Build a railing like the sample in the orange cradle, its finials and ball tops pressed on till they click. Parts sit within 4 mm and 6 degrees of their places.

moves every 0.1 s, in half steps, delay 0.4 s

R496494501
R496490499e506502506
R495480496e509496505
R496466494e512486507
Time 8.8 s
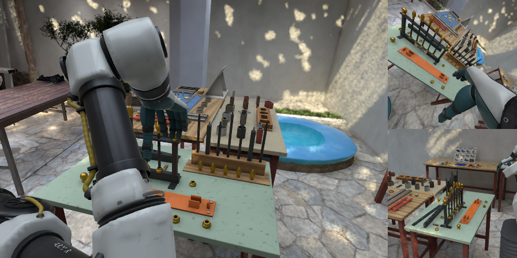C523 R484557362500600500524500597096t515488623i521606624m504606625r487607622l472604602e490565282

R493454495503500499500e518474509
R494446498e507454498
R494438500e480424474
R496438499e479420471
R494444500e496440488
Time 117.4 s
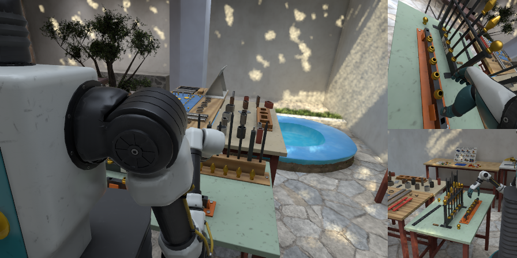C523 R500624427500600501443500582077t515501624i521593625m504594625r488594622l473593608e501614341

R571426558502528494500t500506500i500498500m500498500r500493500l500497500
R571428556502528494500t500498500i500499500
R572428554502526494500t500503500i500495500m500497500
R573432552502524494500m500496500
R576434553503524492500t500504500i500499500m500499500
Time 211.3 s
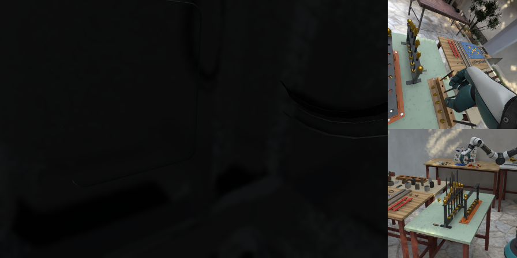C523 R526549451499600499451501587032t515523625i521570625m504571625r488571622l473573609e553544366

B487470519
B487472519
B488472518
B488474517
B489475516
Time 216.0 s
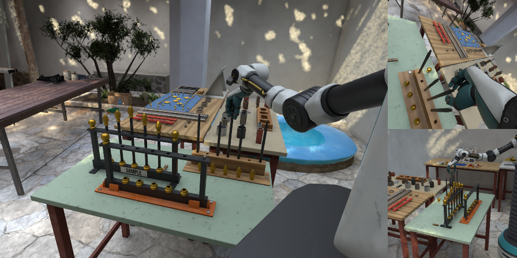C523 R547582488500600500461500592022t515529625i521565625m504566626r488566622l472568609e575542388

R501496496t500505500i500494500m500494500r500494500l500495500
Rt500500499i500499500m500494500r500494500l500495500
Rt500502499i500498499r500493500l500494500
Rt501507498i499496498m500499499l500494500
Rt502513496i499494498m500500498
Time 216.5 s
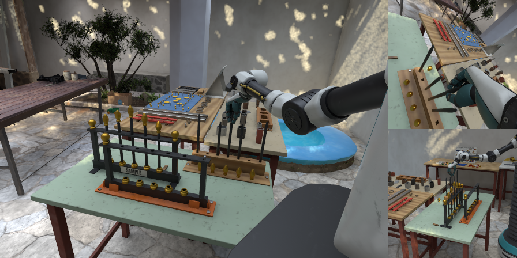C523 R547586488500600501461500592007t515535625i521558626m504557626r488558622l472560609e574544387

hold
Rt501510497m500498498
Rt501508498i500493498
Rm500497499
Rt501509497i500492497
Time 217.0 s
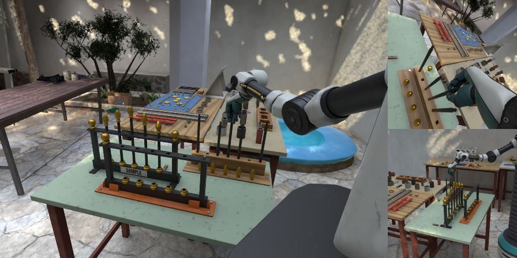C523 R547587488500600501461500592004t515537624i521557626m504555625r488550622l472552609e574544387

hold
R500494494
R498490493
R498484493
R499476496
R499466496t502510497
R499452496t502511497
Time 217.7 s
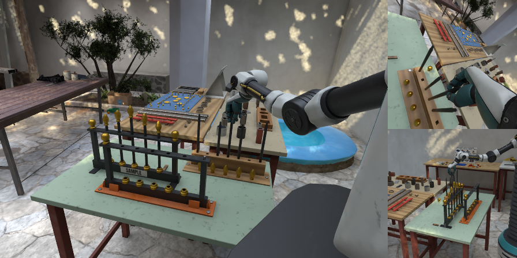C523 R547587488500600501461500592003t515537624i522556626m504555625r488550622l472552609e574544387

R499438496t502512496i499492497
R501430496t502513496m500497499
R498428495i498491497r500499500
R493430491
R483432483502498501500
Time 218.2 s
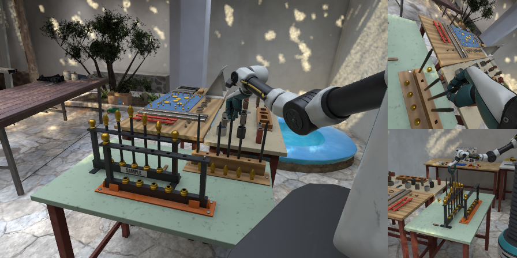C523 R547581487500600501461500592003t514537624i522556626m504555625r488550622l472552609e575544387

R473436475
R459442466500496500500
R447446457500494500500
R436446449500490500500
R426448441502490501500
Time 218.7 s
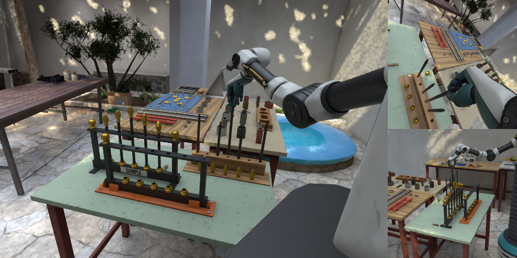C523 R545565486500600501461499592003t514538624i521557626m504555625r488549622l472552609e575540389

R421446437502490501500
R418448434500488500500
R416446433500486500500
R416446433500486500500
R418448432500486500500
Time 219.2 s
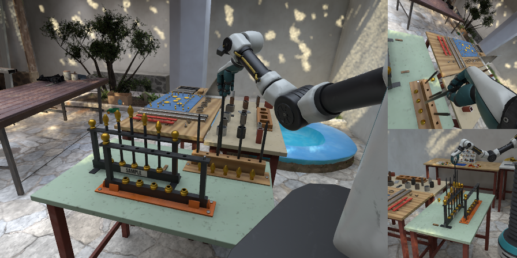C523 R531553476500600502455498589003t514538624i521557626m504555625r488549622l472552609e568542387

R418448432500486500500
R416452433502486501500
R414454433502484501500
R414460433500484500500
R411464434500484500500
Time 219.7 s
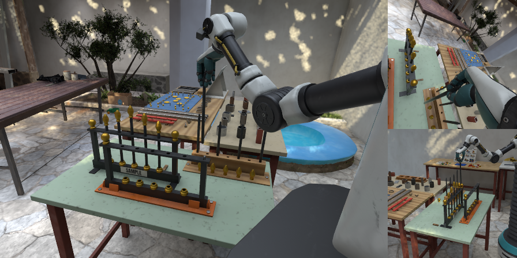C523 R510541460499600503446497584003t514538624i521557626m504555625r488549622l472552609e552541382

R413476436502486501500t501511496i500489496
R417486440502488501500
R425494447502490501500
R438500458502492501500
R452506468
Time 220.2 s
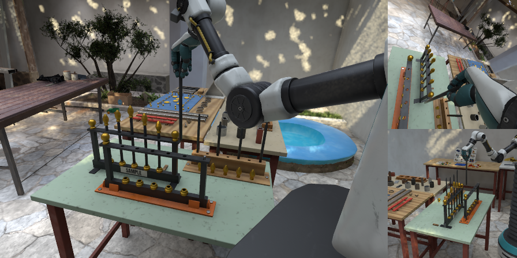C523 R489531444499600504435497576003t514538624i521557626m504555625r488549622l472552609e534536374

R466508477
R479508486
R489506490502498501500
R496502494
hold
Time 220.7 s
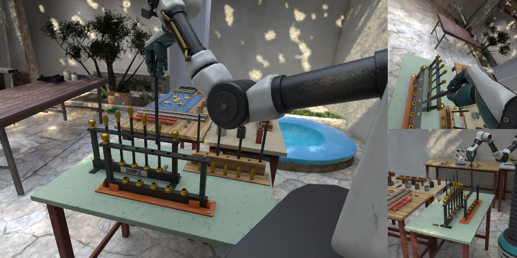C523 R471531433498600505429495571002t514538624i522556626m504555625r488549622l472552609e524534364

R499496496
hold
hold
Rt503511496m501496498
hold
